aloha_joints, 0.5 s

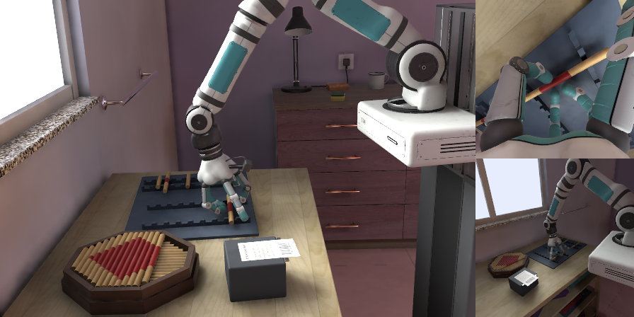R joints 8 46 103 -1 45 -3, 519 -63 24, -24 2 -97, 97 -8 -24, 23, tips 0 -20 133, 113 -37 129, 12 15 133, -11 16 133, -111 -36 131. Torso joints 713. Base. Camera 649 1249 588, -11 -94 -31, -99 13 -4
[0.133, 0.805, 1.798, -0.011, 0.781, -0.044, 0.14, 0.000, -0.020, 0.133, 0.113, -0.037, 0.129, 0.012, 0.015, 0.133, -0.011, 0.016, 0.133, -0.111, -0.036, 0.131, 0.713, 0.000, 0.000, 0.000]

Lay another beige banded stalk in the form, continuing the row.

[0.134, 0.812, 1.798, -0.011, 0.774, -0.045, 0.10, 0.000, -0.015, 0.133, 0.112, -0.036, 0.130, 0.008, 0.011, 0.133, -0.008, 0.012, 0.133, -0.113, -0.037, 0.129, 0.713, 0.000, 0.000, 0.000]
